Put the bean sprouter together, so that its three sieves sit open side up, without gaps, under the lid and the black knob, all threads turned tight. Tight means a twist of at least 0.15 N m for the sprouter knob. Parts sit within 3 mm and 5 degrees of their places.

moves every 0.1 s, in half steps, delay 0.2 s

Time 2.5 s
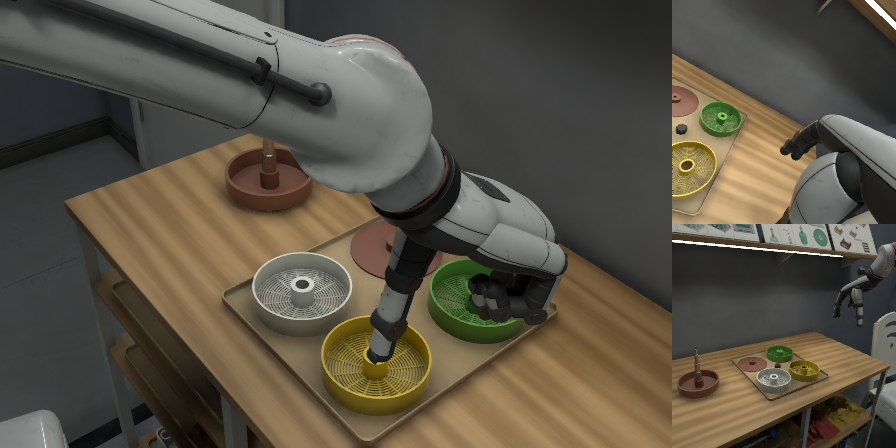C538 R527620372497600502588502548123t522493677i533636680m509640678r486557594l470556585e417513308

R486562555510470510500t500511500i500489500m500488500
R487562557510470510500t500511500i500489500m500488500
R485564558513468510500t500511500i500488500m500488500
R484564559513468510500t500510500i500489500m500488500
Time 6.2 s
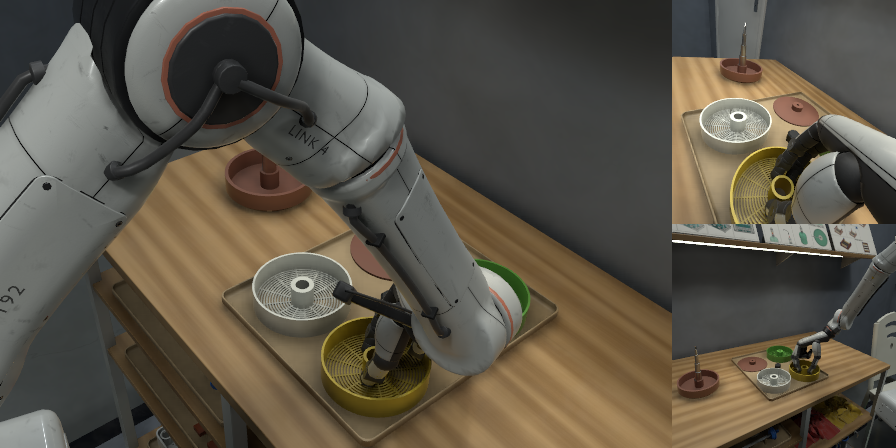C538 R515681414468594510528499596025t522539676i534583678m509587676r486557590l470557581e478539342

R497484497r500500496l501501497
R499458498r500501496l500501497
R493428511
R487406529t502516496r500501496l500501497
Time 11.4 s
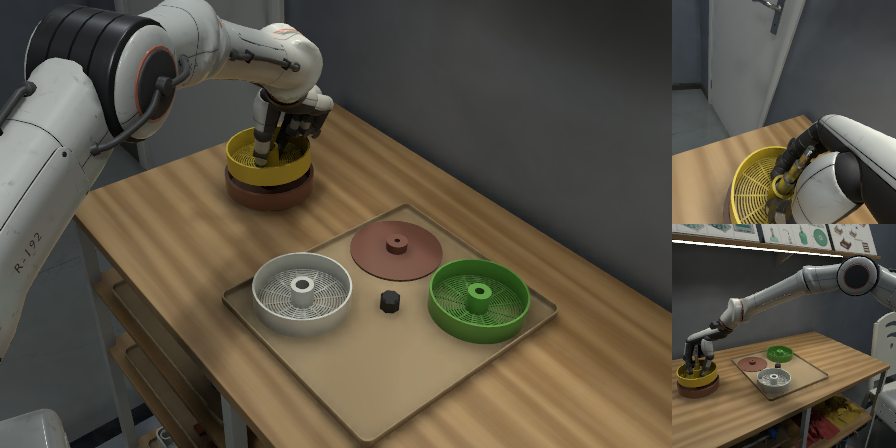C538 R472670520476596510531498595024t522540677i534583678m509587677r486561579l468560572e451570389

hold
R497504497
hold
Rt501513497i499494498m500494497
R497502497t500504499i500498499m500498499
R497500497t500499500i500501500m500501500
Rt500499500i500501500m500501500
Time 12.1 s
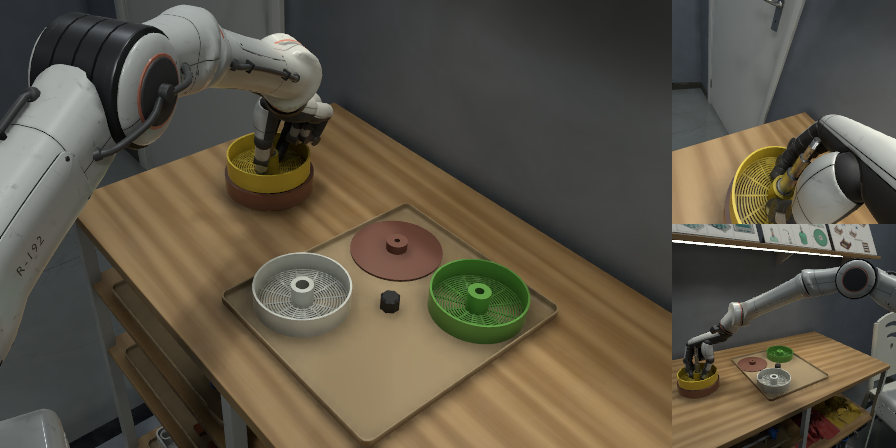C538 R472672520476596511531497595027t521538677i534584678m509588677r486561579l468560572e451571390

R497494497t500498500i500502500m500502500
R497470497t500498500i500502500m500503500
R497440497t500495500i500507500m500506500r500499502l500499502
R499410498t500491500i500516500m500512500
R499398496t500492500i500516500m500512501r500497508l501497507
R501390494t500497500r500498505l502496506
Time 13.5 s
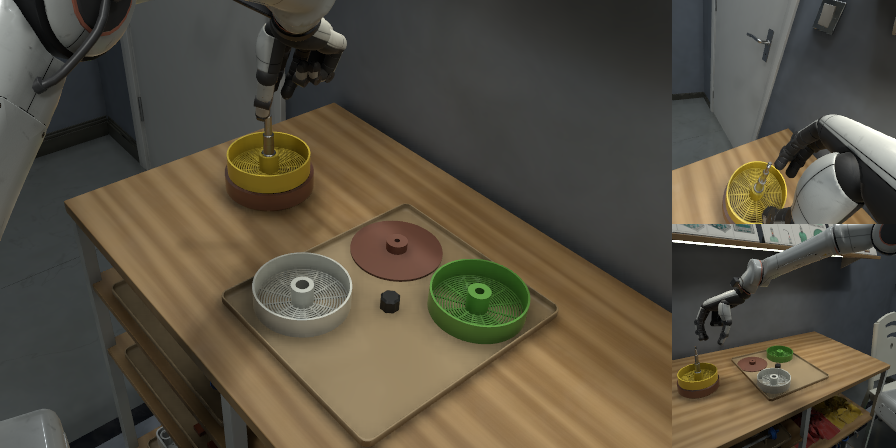C538 R477635499474596511530497595054t521529677i534604678m509604678r486556592l470555584e450539368

R523550407497498505500r500501501
R521558408498496504500
R521560408
R522558410498498504500
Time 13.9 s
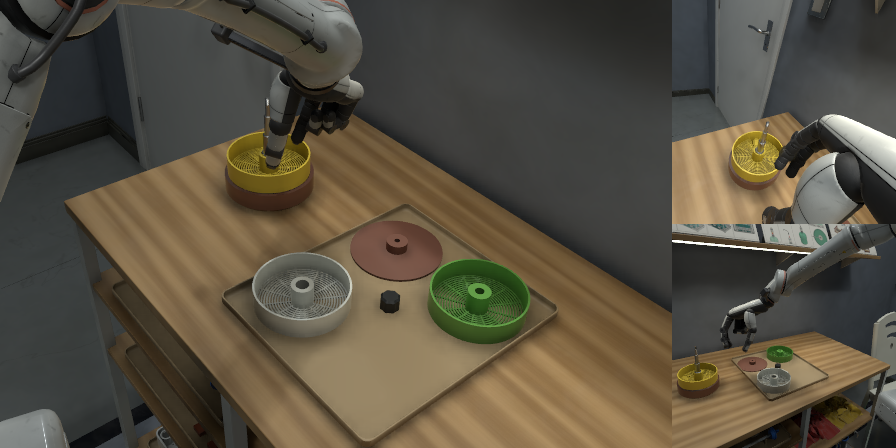C538 R482644480471595511529498596054t521529677i534604678m509604678r486557594l469556585e452534361

R522560410
R520562414498498504500
R517564419
R515558436497498503500
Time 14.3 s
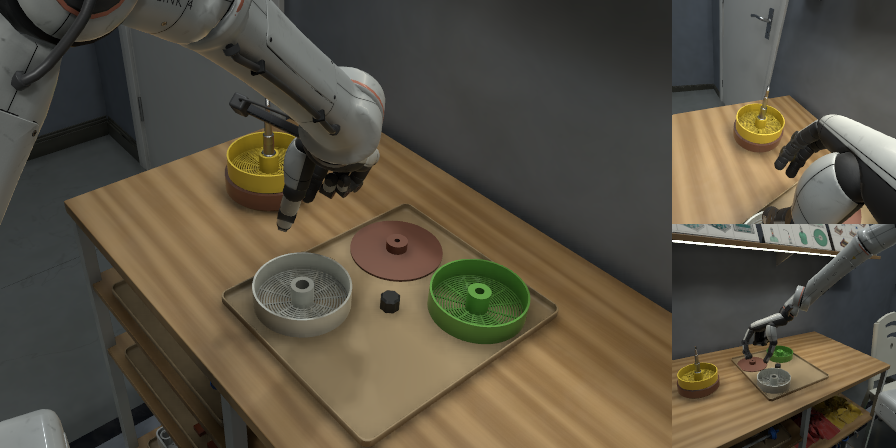C538 R487659459469595510528499596054t521529677i534604678m509604678r486557594l469556585e457532355

R509546454
R504524476
R500506490500500500500
hold
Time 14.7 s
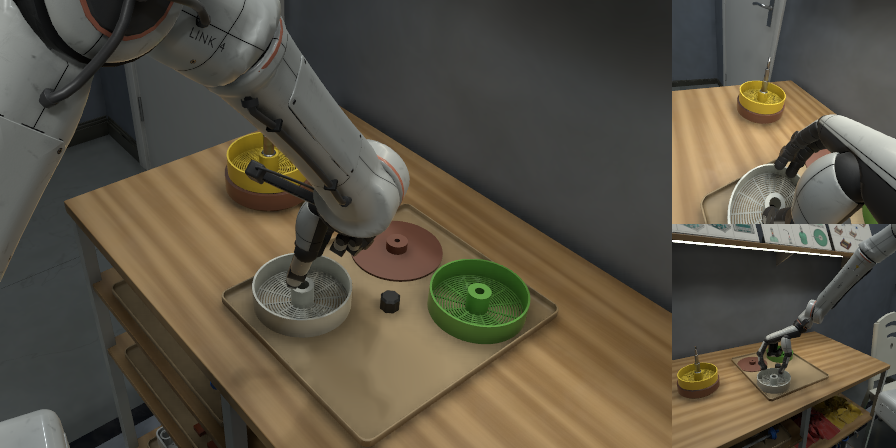C538 R490670447467594509527500596054t521529677i534604678m509604678r486557594l469556585e462534355

hold
R499518498t500503500i499498500m500497500
R497538497t500505500i499495500m500495500
R497548497t500505500m500495500
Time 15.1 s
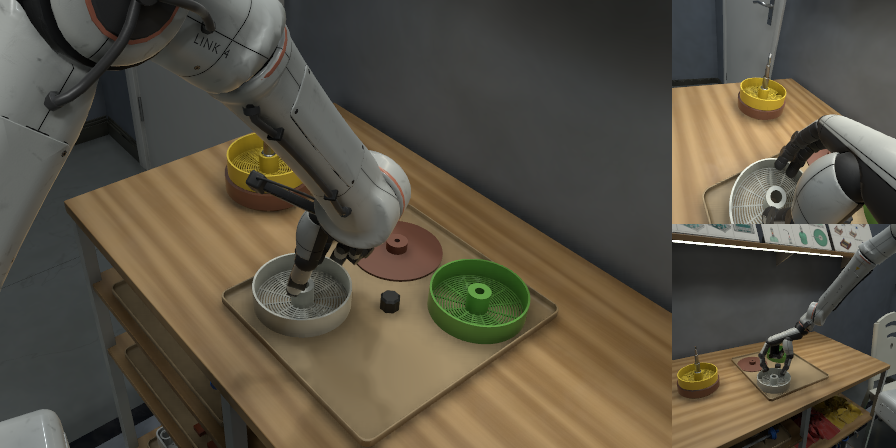C538 R490671446467594509527500596054t521529677i534604678m509604678r486557594l469556585e463536356

R500540497t500505500i500496500m500495500
R500524497t500504500i500496500m500495500
Rt500504500i500496500m500495500
Rt500504500i500496500m500496500
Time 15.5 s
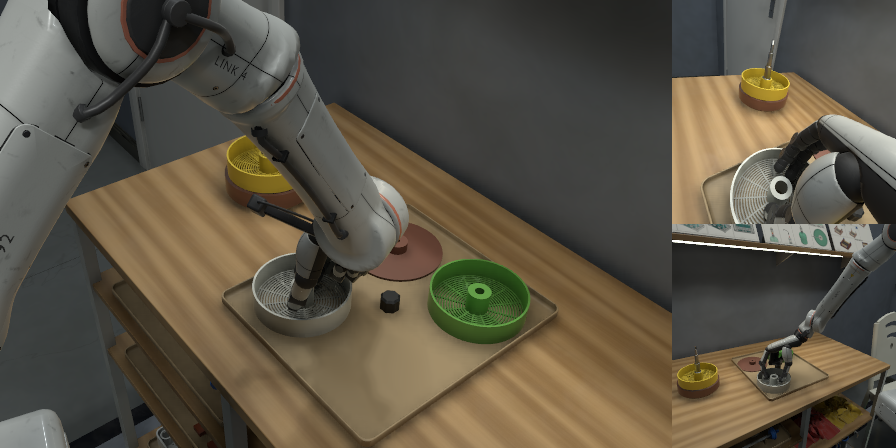C538 R490681446467594509527500596041t521535677i533598678m509597677r486557594l469556585e466540359

Rt500501500i500496500m500495500
Rt500499500i500496500
Ri500495500m500496501
Ri500495500m500496501
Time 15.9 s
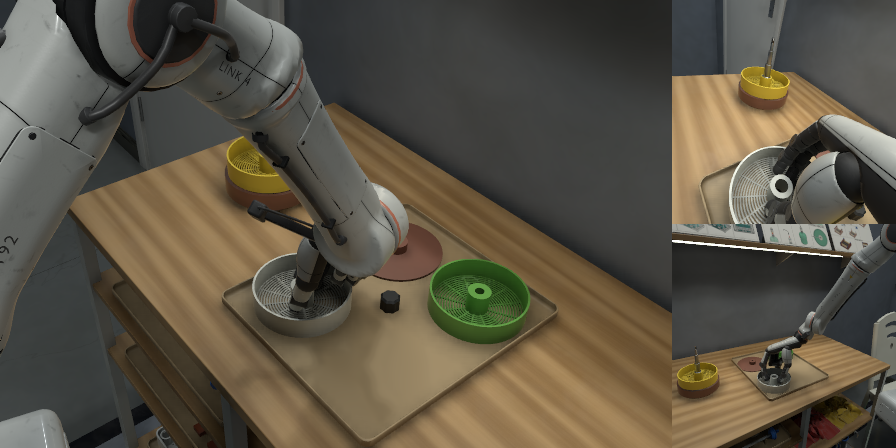C538 R490681446467594510527499596034t521538677i533593678m509592677r486557594l469556585e466540359

Ri500495500m500496500
Ri500495500m500495500
Ri500495500m500495500
Ri500498500m499500500
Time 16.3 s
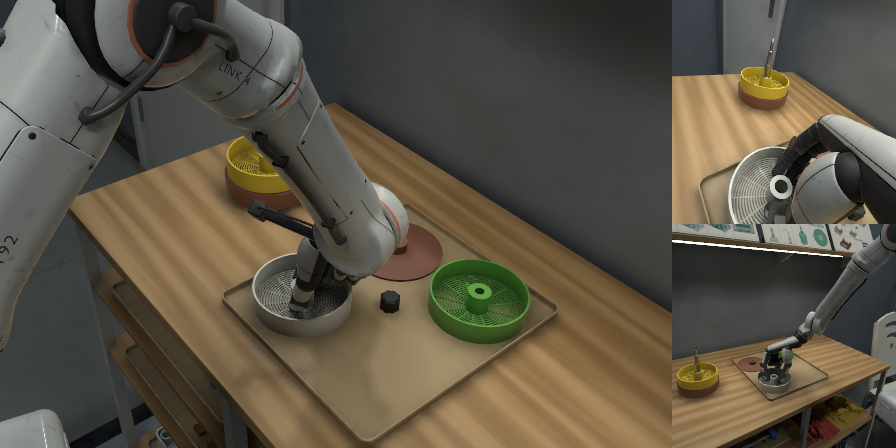C538 R490681446468594510527499596030t521536677i533587678m509588678r486557594l469556585e466540359

Rt501510498i500499499m499499499r500500499l501500499
Rt501517496i499496498m499496498r500500496l501500496
Rt502521495i499493497m500493497r500500496
Rm500493498r500500496l501501496
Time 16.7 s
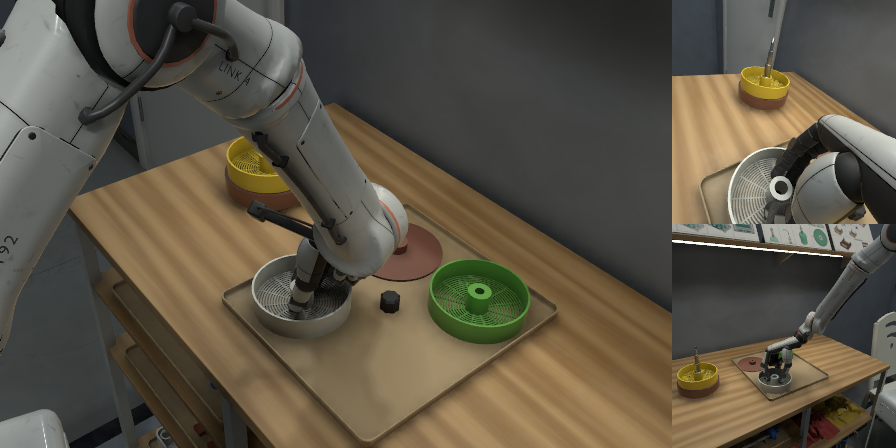C538 R490681446467594509527500596027t521537677i534584678m509586677r486557593l470556584e466540359

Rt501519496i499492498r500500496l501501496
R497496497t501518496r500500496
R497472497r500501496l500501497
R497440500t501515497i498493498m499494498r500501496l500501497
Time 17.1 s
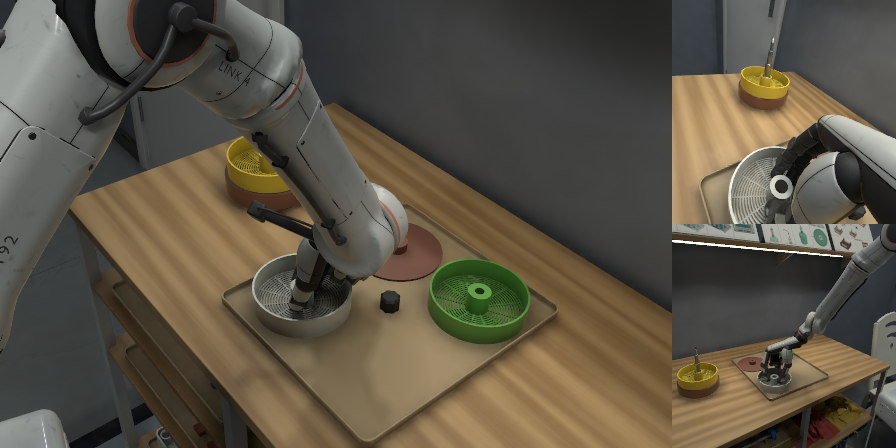C538 R490681446468594509527500596025t522539677i534585678m509586677r486557587l470557579e466540359

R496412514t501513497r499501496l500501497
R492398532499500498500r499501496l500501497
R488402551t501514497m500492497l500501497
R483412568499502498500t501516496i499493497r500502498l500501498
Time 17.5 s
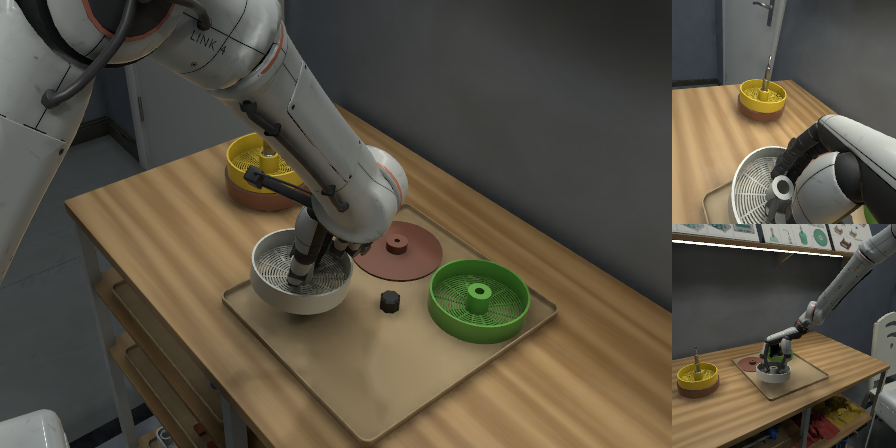C538 R489667448468594510527500596025t522539677i533584678m508586678r486558582l470558575e461534355

R480422578499502498500t501517495m500491496
R480424583r500502499
R478426584500502497500t500517496r499502499
R477430586
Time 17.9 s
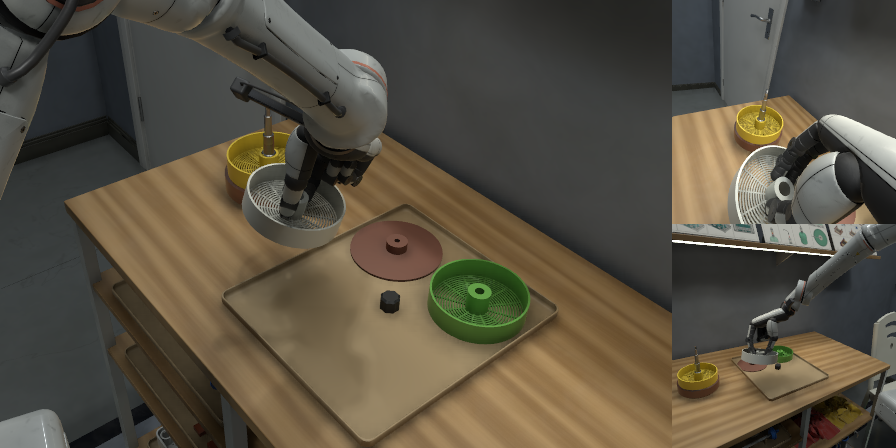C538 R486649464469595508528501596024t522539676i534583677m509587678r486559580l469559572e454530354

R477438589502502499500
R477450596502502499500
R475464603500502497500
R473480604
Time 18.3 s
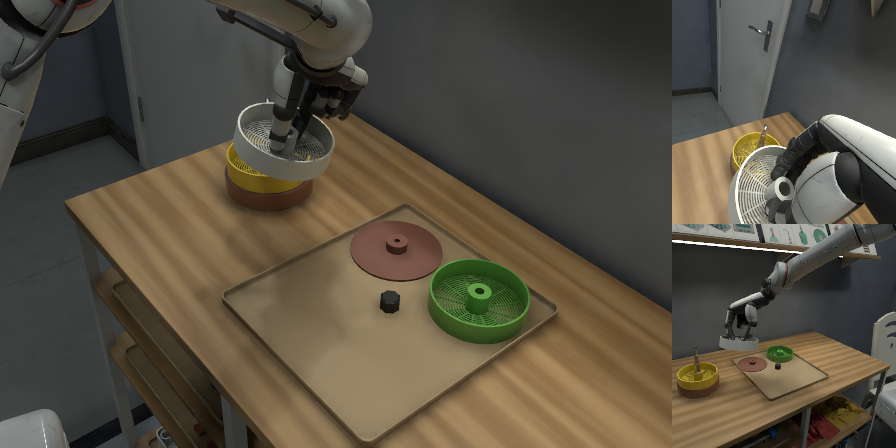C538 R481635484470595508529501596024t522539677i534583677m509587678r485561579l469559572e451533360

R473496604503502497500
R473508604503504497500
R477512586
R482510564
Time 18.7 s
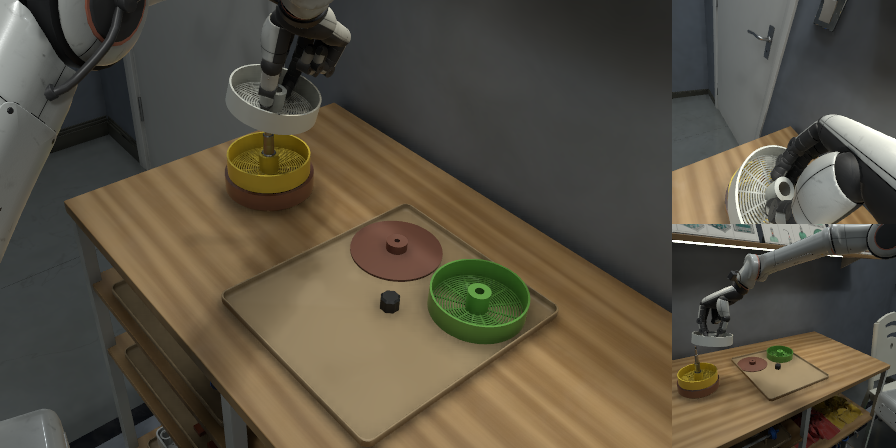C538 R475633510472596507530502595024t521539677i534583677m509587678r485561579l469559572e450550378

R492504532
hold
hold
hold
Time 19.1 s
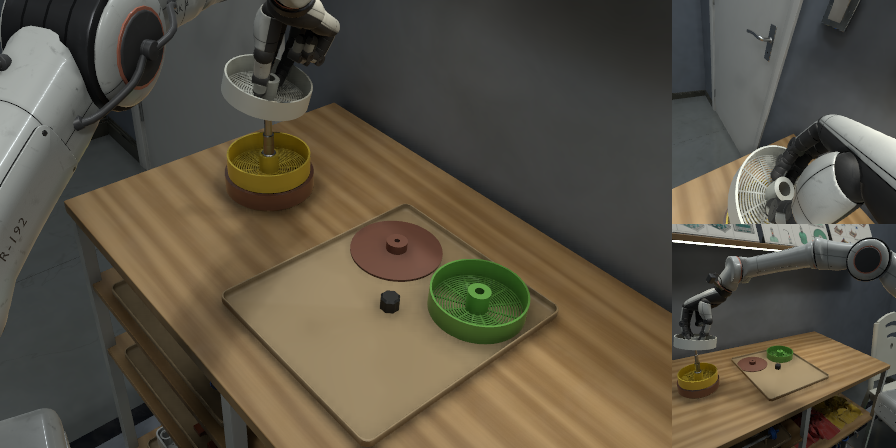C538 R472635519472596507530501595024t521539677i534583677m509587678r485561579l469559572e450559384

R494506502499500496500
R491514505495500491500
R490530503
R497544500
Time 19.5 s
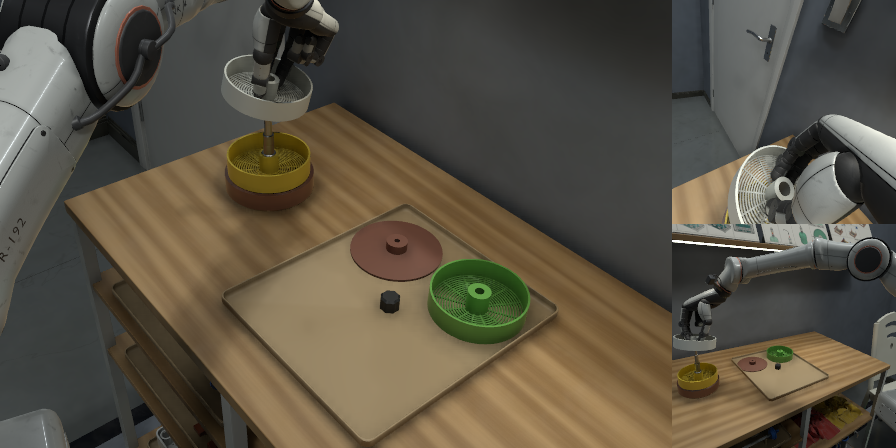C538 R472636520475597506531502595024t521539677i534583677m509587678r485561579l469559572e449560385

R500558497t499516496m500490496
R500560497
R497554497
R497548497
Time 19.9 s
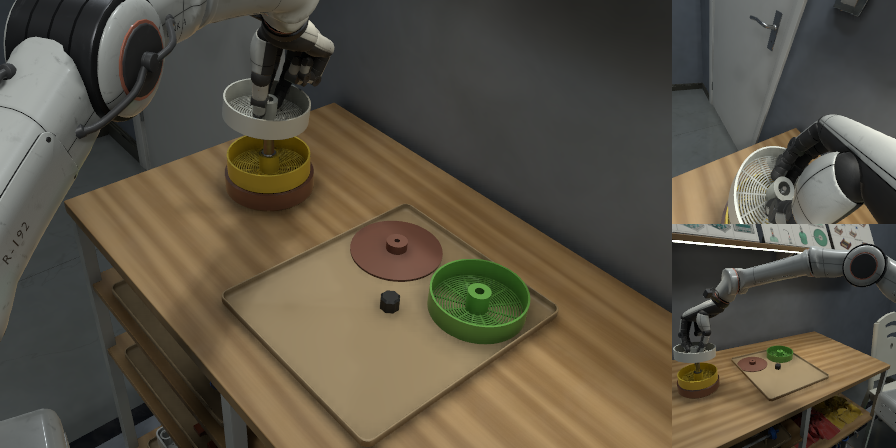C538 R472648520476597506531502595024t521539677i534583677m509587678r485561579l469559572e450564387

R499538498
R501540494
R501550494
R496538498
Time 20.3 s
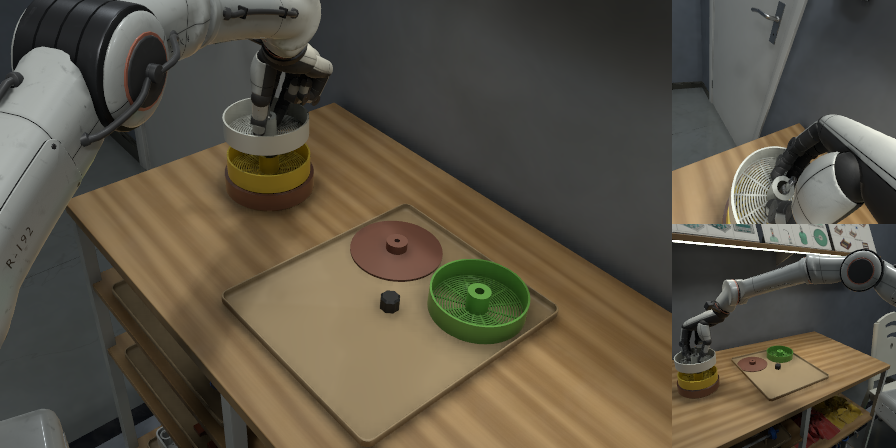C538 R471655520477597506531501595024t521539677i534583677m509586677r485561579l469559572e450566388

R497512497t502517496i499495499m500490496
R497502497
hold
hold
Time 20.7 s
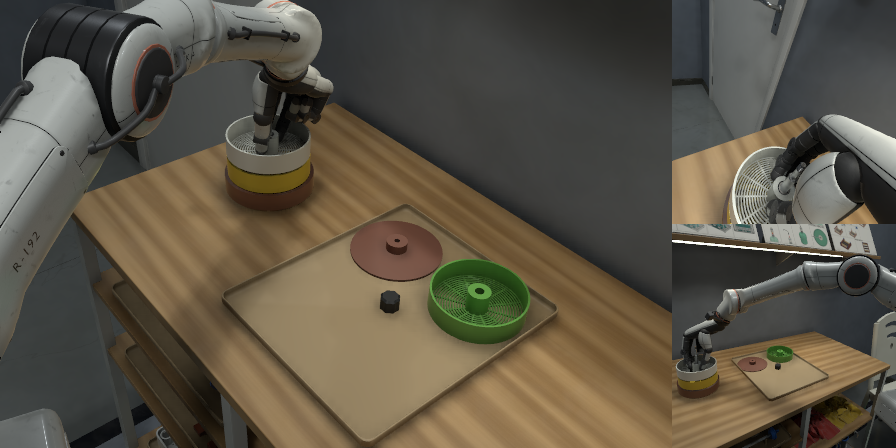C538 R472662520476597506531501595025t520539677i534583677m509587678r485561579l469559572e450569389

Rt502513497i499496499m499492497
R497496497t501504499i500499499m500497499
R497494497t500499500i500501500m500501500
R497490497t500499500i500501500
R499468498t500498500i500502500m500502500
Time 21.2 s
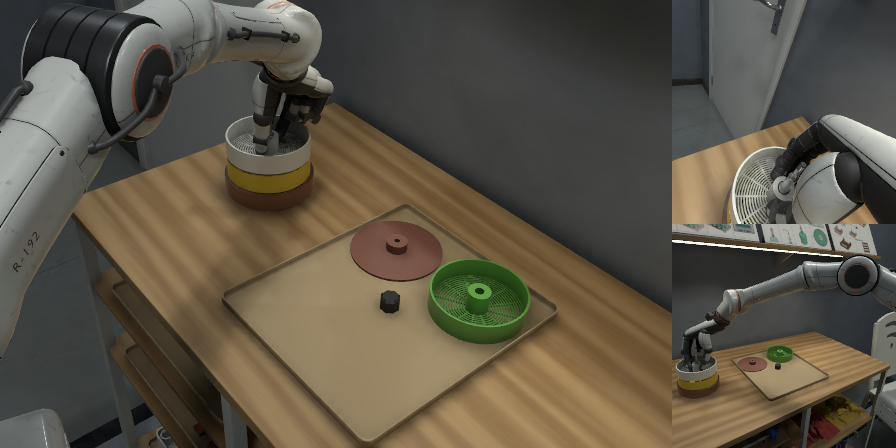C538 R472662520476597506531501595025t520538677i534583678m509587678r485561579l469559572e450569389

R499440498t500498500i500503500m500502500
R500412497t500495500i500508500m500507500r500499502l500499502
R505400491t501491500i500515501m500512500
R521402478i500516501m500512500r500498508l501497507
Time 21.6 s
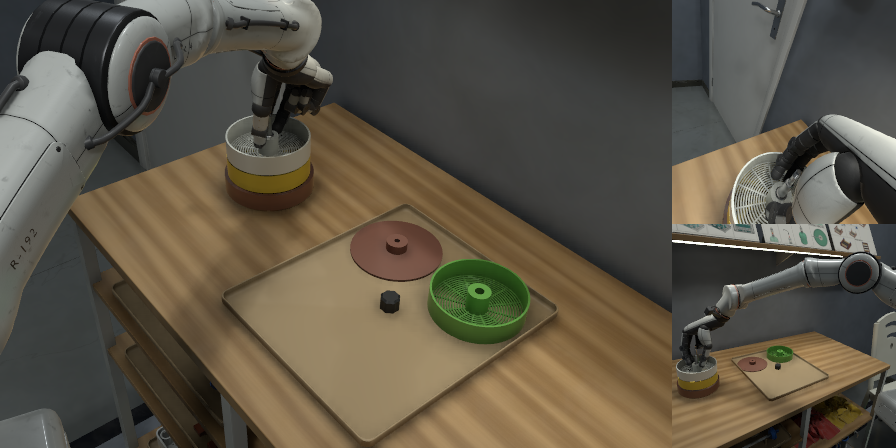C538 R471654520476597506531501595032t520535677i534586677m509590678r485561579l469559572e450564387

R538418461t501497500i500510500r500498506l501499504
R559452442498500501500t501501500r500499504l501498507
R573484431r500500503l501499506
R578506424r500500503
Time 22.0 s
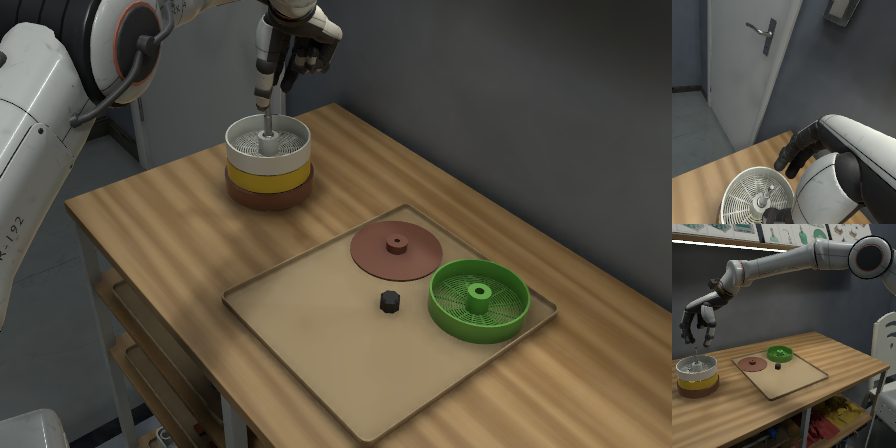C538 R477635515477597507531501595054t521528677i534603678m509603678r486558587l469557578e452554381

R578516424r500500503
R575522427r500500503
R575528427r500500503
R573530428500502500500
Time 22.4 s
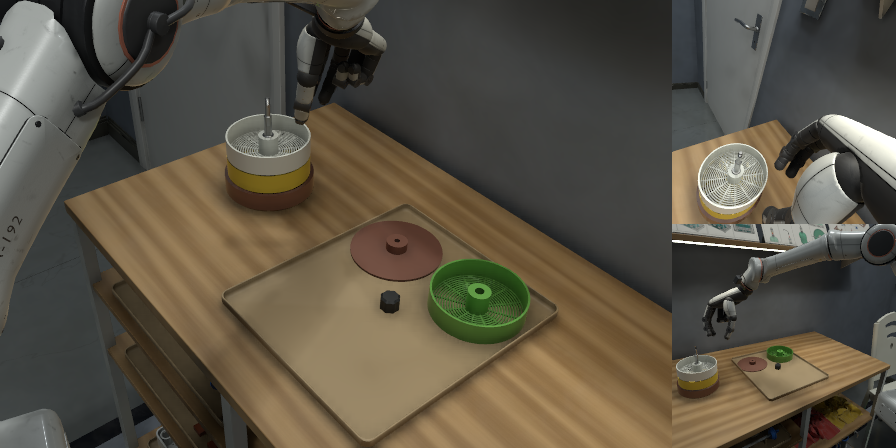C538 R494637499476597507531501595053t521529677i534603678m509604678r486558591l469556584e458548373

R572532426r500499502
R572534426
R571532429
R571532429
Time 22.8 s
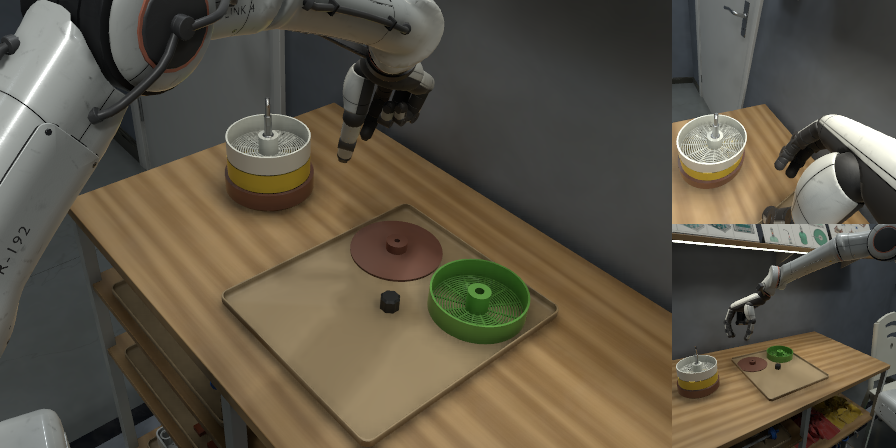C538 R509643486476597507532501595053t521529677i534603678m509604678r486557593l470556584e463546368

R571532429
R573534428500500500500
R571534429
R571532429
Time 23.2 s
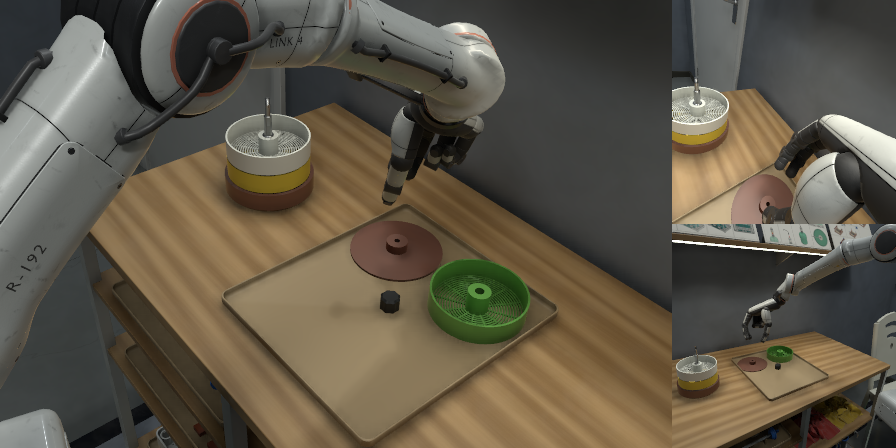C538 R527652469476597507532501595053t521529677i534603678m509604678r486557594l470556584e473548361

R571536429
R568542432501502502500
R565548437
R551546451
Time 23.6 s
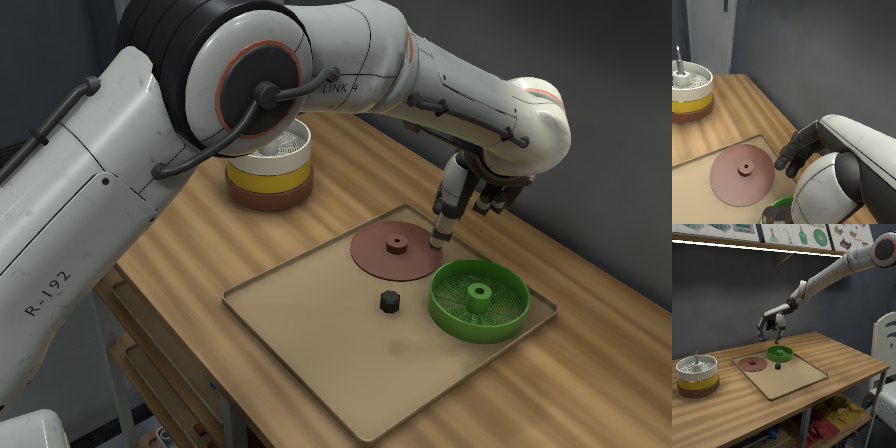C538 R543660454476597508532501595053t521529677i534603678m509604678r486557594l470556584e483554357

R532540466
R515520483
R502504493
R499496498
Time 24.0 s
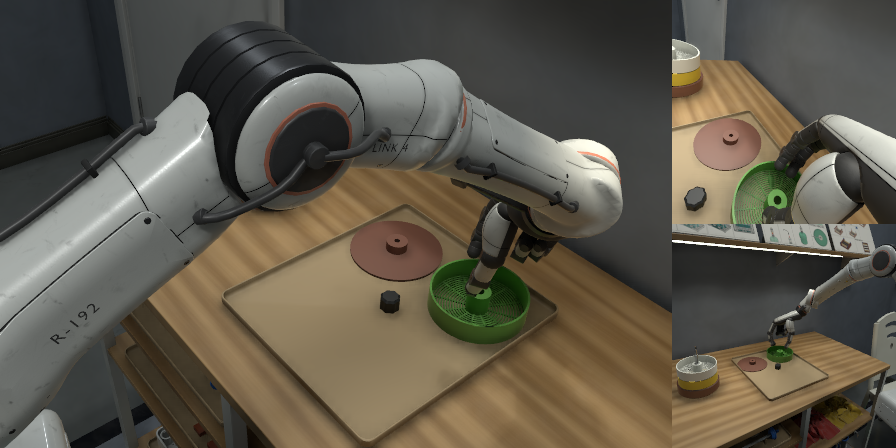C538 R553669445475596508532500595053t521529677i534603678m509604678r486557594l470556584e488559355

hold
R499502498t500503500i500498500m500497500
R500520500t500505500i500496500m500495500
R501540502t500505500i500496500m500495500
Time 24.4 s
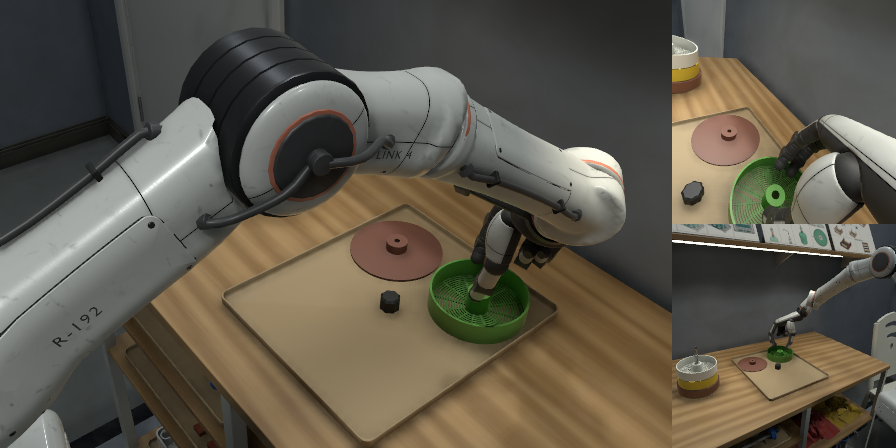C538 R553670445475597508533500595053t521529677i534603678m509604678r486557594l470556584e488560354

R500550500t500504500i500496500m500495500
R499546498t500504500i500496500m500495500
R499526498t500504500i500496500m500495500
Rt500504500i500496500m500495500
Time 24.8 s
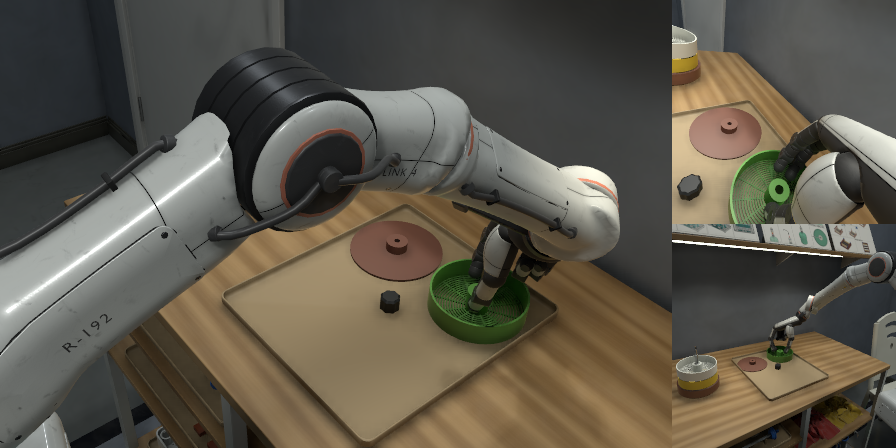C538 R554679445475596508532501595041t521535677i534598678m509597678r486557594l470556584e491566356

Rt500504500i500496500m500496500
Rt500499500i500496500m500495500
Rt500499500i500496500m500496500
Ri500495500m500496500
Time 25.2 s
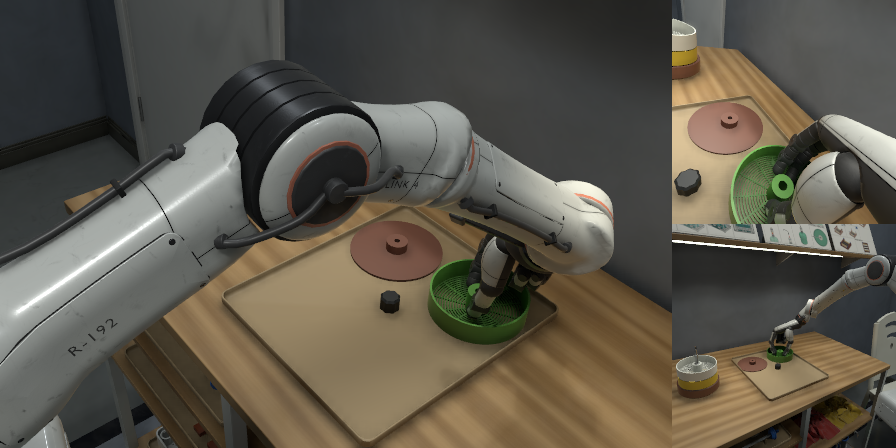C538 R554681445475597508532500595032t522539677i534593678m509591678r486557594l470556584e491566356

Ri500495500m500495500
Ri500495500
Ri500495500m500501500
R497502497i500495500
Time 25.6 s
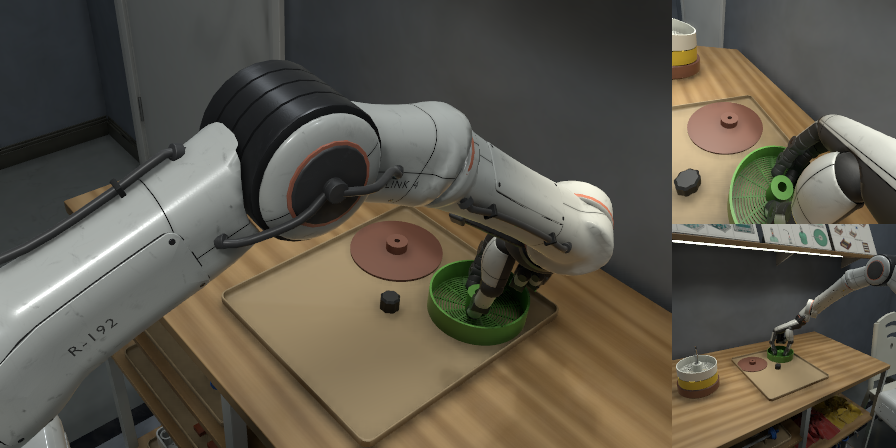C538 R554681445476597508533500595029t522536677i534587678m509587678r486557594l470556584e491566356

Rt500504499i499500500m500499500
Rt500510498i499497499m500496499r500500498l501500499
Rt501517496i498494497m499493498r500500496l501500496
Rt501521495i498491497m499491497r500500496
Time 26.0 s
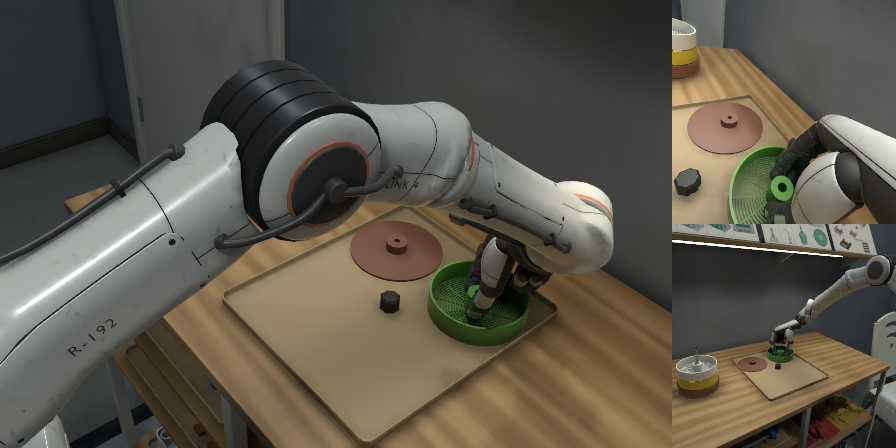C538 R554681445476597508533500595028t522536677i534584678m509586677r486557594l470556584e491566356

Rr500500496l501501496
Rr500500496l501501496
R497496497r500501496
R499474498i499492497r500501496l500501497
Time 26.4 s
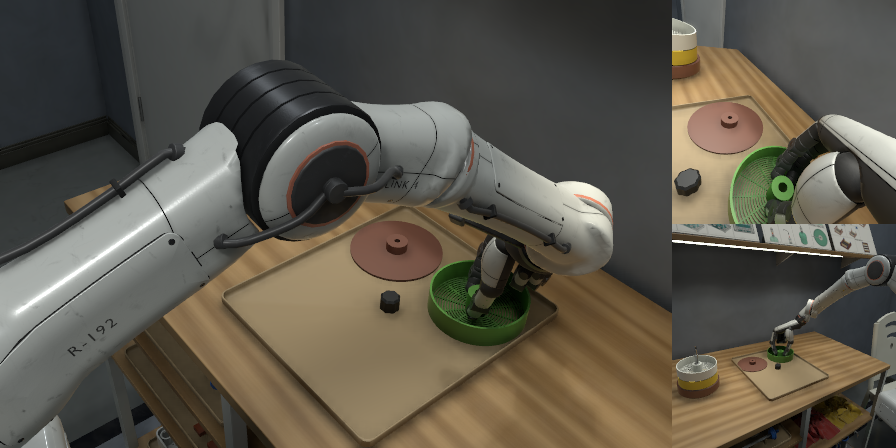C538 R554681445476597508532500595025t521538677i533583678m509585677r486557589l470556579e491566356

R497446500t501519495r500501496l500501497
R486416511
R472406523r499501497l500501497
R455416539499498498500
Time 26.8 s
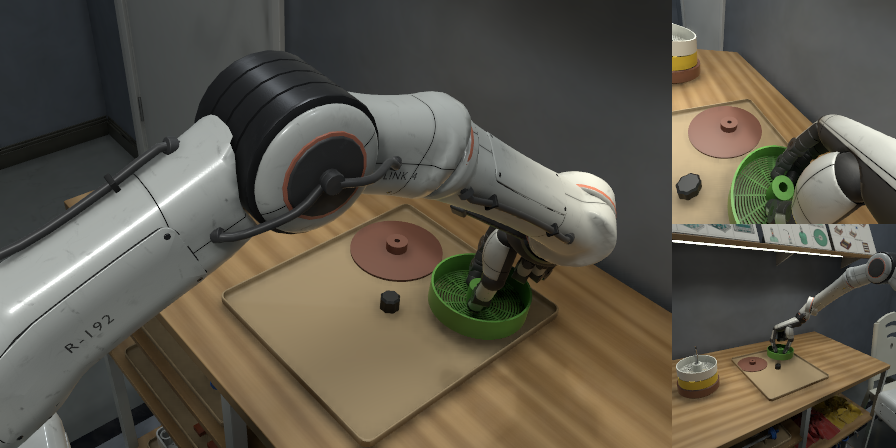C538 R553674445475597508533500594025t522538677i534584678m509585678r486558583l470558575e488560355

R440432553r500502498l500501498
R429444562
R426450565r500502499
R426454565
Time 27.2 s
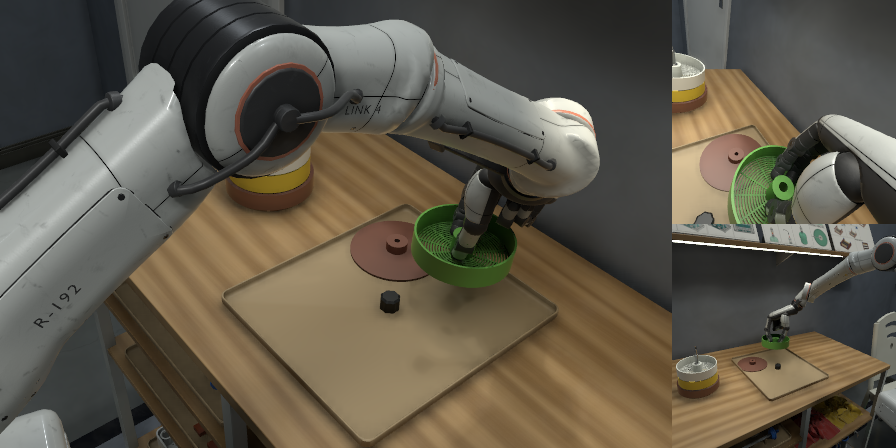C538 R543657455476597508532500595025t522539677i534584678m509585678r486559581l469559572e479551358

R428454564499500498500r499502499
R428454564
R428454564
R428454564502498499500
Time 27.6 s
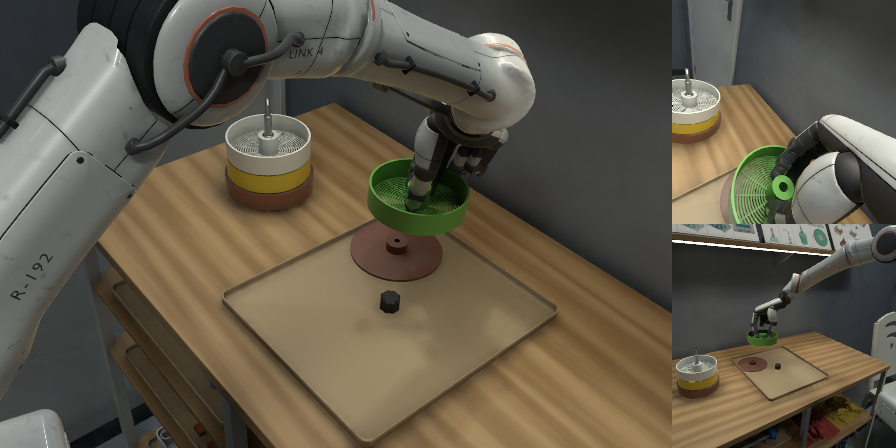C538 R526647470477597507532501595025t522539677i534584678m509585678r486561580l469559572e470546362

R429452562
R428454564
R426458565
R425466566502500499500
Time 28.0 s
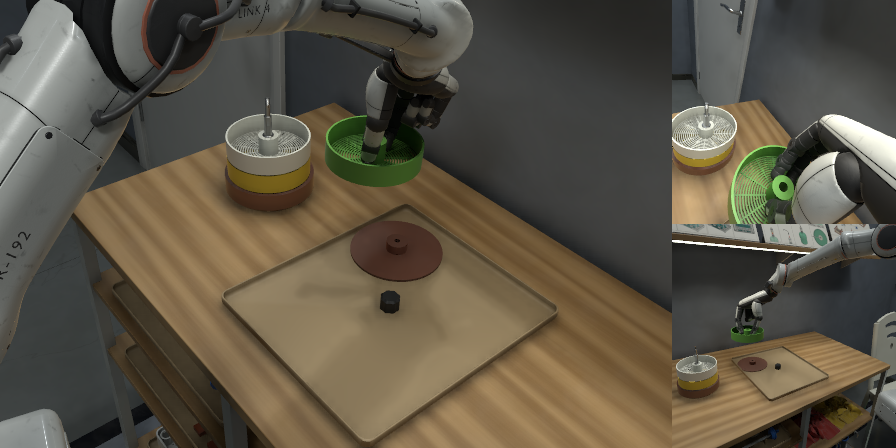C538 R511638485478597507531501595025t522539677i534584678m509585678r486561580l469559572e462544367

R423476567
R420486570
R422494569500498497500
R422504569
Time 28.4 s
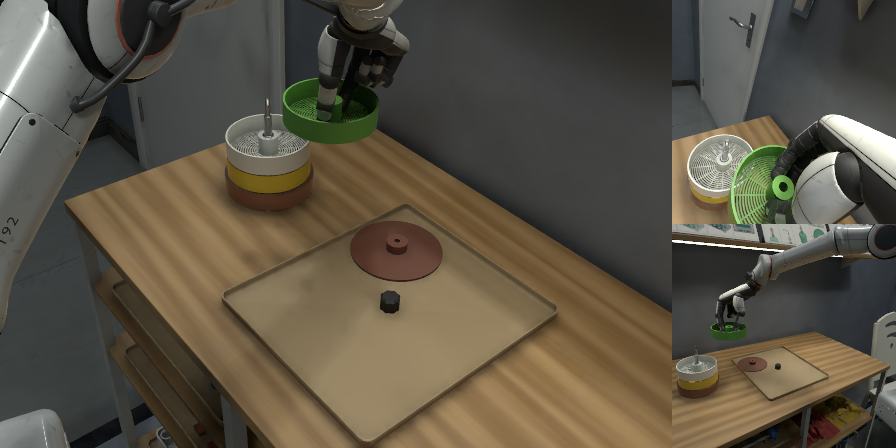C538 R494632500478597506531501595025t522539677i534584678m509585678r486561580l469559572e455547374

R423510567
R436512554
R456508538
R477502519
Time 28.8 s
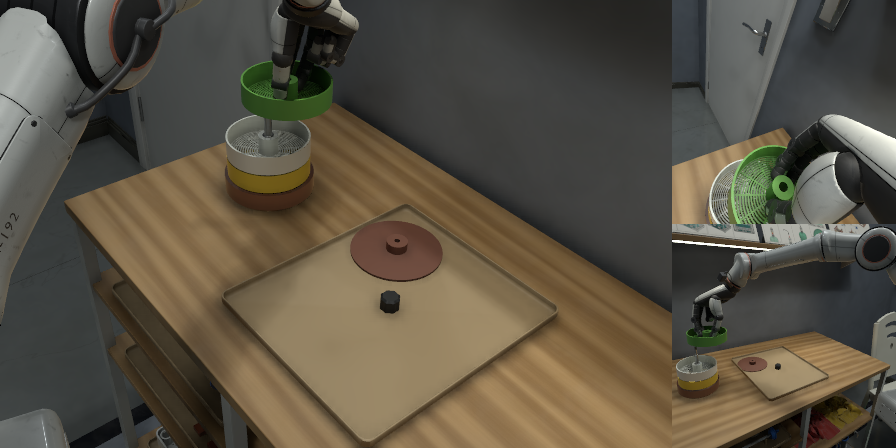C538 R477634515479598505530501595025t522539677i534584678m509585678r486561580l469559572e450556383

R493498503
hold
hold
R500506500502500496500
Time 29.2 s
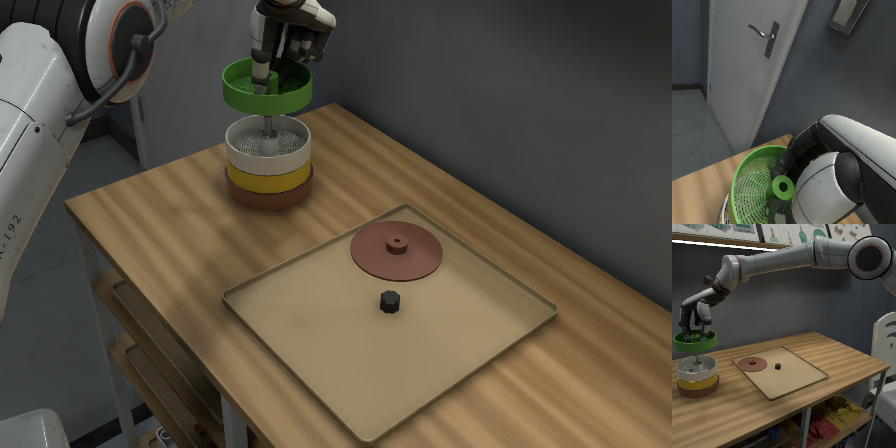C538 R473635519479598506530501595025t522539677i534584678m509585678r486561580l469559572e448558384

R498514501502500493500
R497526500
R499534498
R499540498
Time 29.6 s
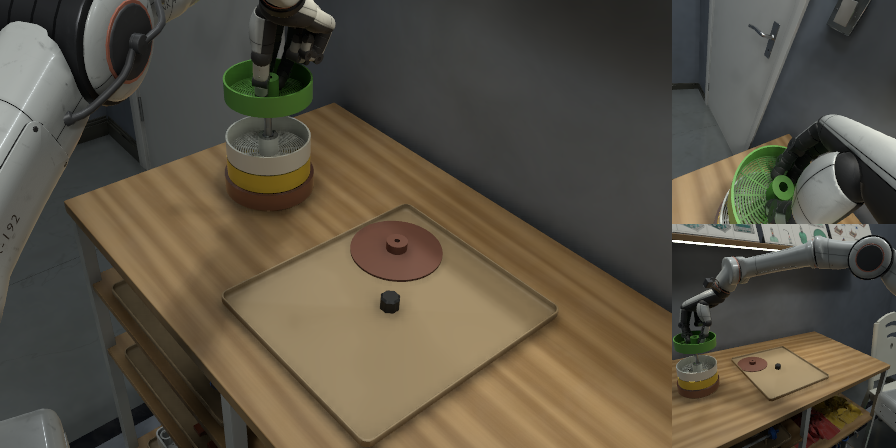C538 R473637520482598507530499595025t522539677i534584678m509585678r486561580l469559572e448558385

R497542497
R499538496
R500536497
R500536497
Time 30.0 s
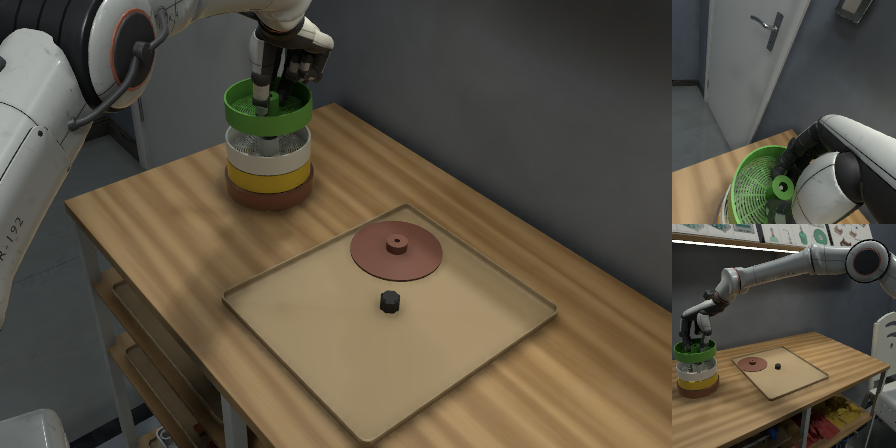C538 R472647520482598507530499595025t522539677i534584678m509586678r486561580l469559572e448561386

R500532497t500517496m500491496
R500516497
hold
hold
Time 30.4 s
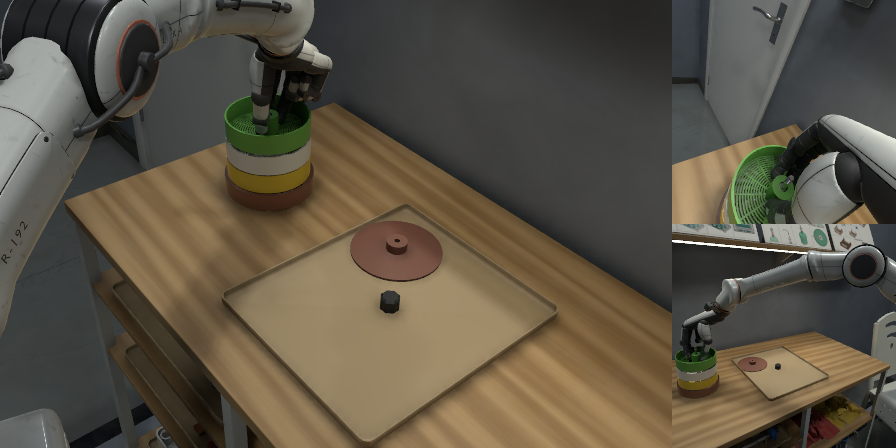C538 R472654520482598507530499595025t522539677i534584678m509586678r486561580l469559572e449563387

Rt500513497i499494498m500493497
R500498497t500505499i500498499m500498499
Rt500499500i500501500m500501500
R500492497t500499500i500501500m500501500
R500468497t500498500i500502500m500502500
R502438493t500498500i500502500m500502500
R513410484500498497500t500495500i499507500m500507500r500499502l500499502
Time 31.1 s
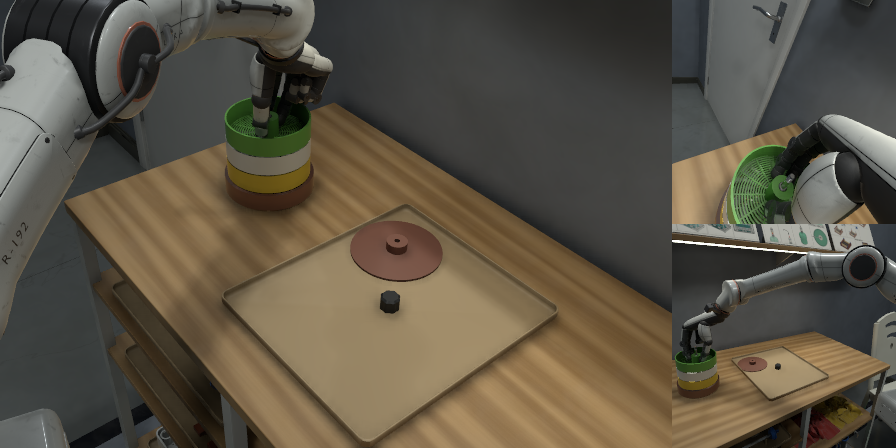C538 R473653520482598507530499595029t522536677i534586678m509587678r486561580l469559572e449563387

R527408473498494494500t499491500i499514500m500513500r500500505
R552434453498490494500t499493500i500514500m500513500r500497508l500499506
R572472436498490494500t500498500r500499504l501499504
R580506430498490494500t500502500r500496506l501498507
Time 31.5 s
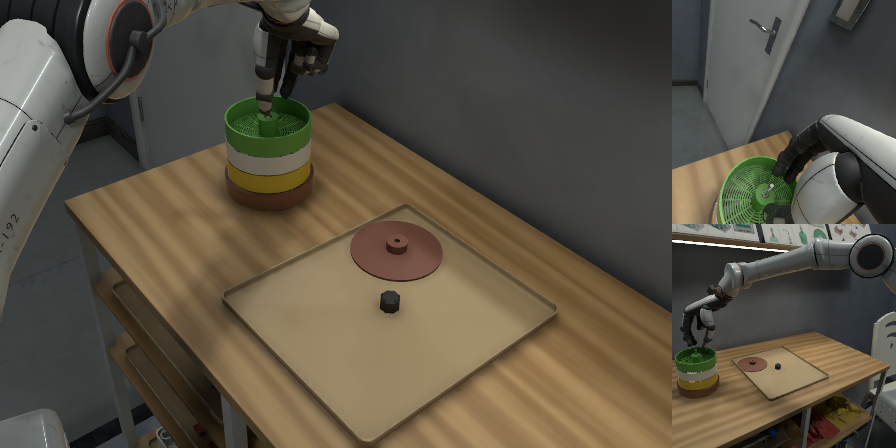C538 R476638517484599507529498596042t522531677i534594678m509595678r486560582l469558574e449556383

R578526431498490494500t500502500r500497505l501498506
R575546434497490493500l501499505
R569558439497490493500r500500503
R564568443498490494500r500501502l501500501
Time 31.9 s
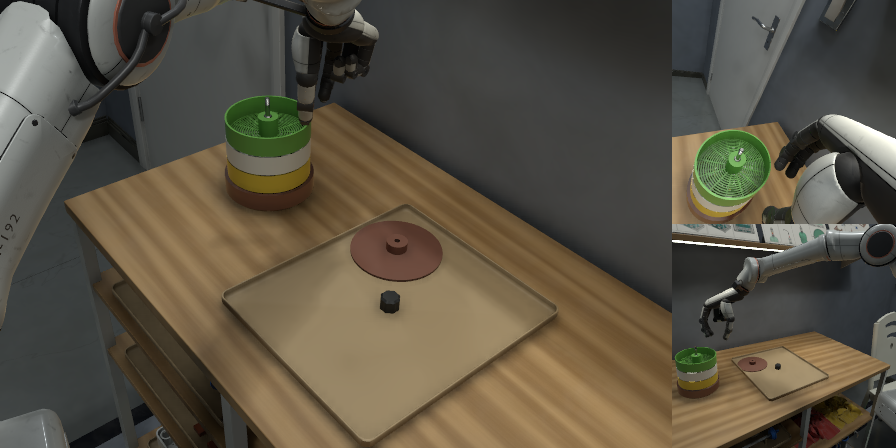C538 R495639502489599505520498598052t521530677i534603678m509603678r486556591l469556583e457550375

R561574445498490494500
R561574445497490493500l500500501
R560574447497490493500
R557574449499490493500
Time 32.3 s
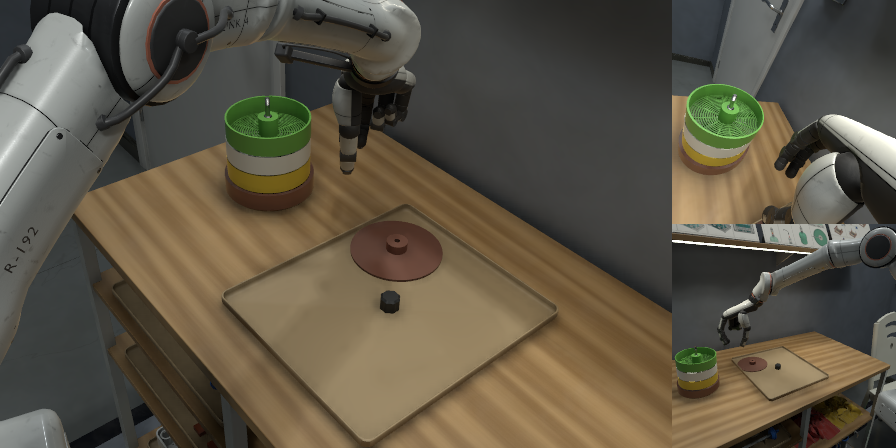C538 R510654490494600502512499599052t521530677i534603678m509603678r486557593l470555584e464553373

R555574450499490493500
R544562459498492494500
R533548471499496496500
R516524485
